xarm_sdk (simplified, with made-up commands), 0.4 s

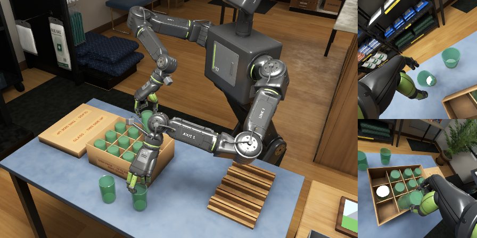R 458 -46 217, -4 12 -99, 96 -28 -8, 27, tips 15 17 124, 15 75 125, 7 45 63, -10 43 56, -22 42 51. L 610 207 145, -5 -12 -99, -84 -53 10, 77, tips 15 -1 124, 24 -93 126, 6 -93 125, -10 -40 66, -22 -39 60. Base. Camera 906 922 981, -43 -68 -60, -86 51 3
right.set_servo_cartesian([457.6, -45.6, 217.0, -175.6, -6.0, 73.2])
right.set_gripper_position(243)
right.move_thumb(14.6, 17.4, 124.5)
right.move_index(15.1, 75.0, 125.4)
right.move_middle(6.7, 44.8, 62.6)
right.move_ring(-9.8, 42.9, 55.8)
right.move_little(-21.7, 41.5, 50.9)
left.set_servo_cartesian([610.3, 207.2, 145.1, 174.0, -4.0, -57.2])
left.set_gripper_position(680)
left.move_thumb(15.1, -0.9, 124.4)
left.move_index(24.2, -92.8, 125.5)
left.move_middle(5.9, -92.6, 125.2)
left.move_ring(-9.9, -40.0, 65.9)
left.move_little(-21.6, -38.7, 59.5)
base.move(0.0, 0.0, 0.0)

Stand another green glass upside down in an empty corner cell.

right.set_servo_cartesian([457.9, -45.4, 213.3, -179.9, -0.1, 75.8])
right.set_gripper_position(107)
right.move_thumb(17.2, 43.5, 118.3)
right.move_index(18.4, 48.3, 118.4)
right.move_ring(-9.9, 43.2, 55.6)
right.move_little(-21.3, 41.5, 50.9)
left.set_servo_cartesian([615.0, 211.5, 129.0, 179.8, 0.1, -60.1])
left.move_thumb(15.1, -0.6, 124.4)
left.move_middle(5.9, -92.8, 125.2)
left.move_ring(-9.9, -40.0, 65.8)
left.move_little(-21.1, -39.2, 59.3)
base.move(0.0, -0.2, 0.0)
